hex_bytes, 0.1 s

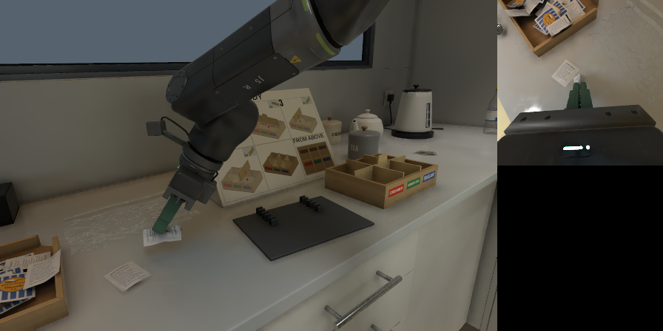R -163 234 441, -57 82 -4, -6 0 100, 2. Base. Camera 1203, -1 29 96, 100 5 0

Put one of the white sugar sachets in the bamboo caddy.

7FD803804800800800F6E800800800
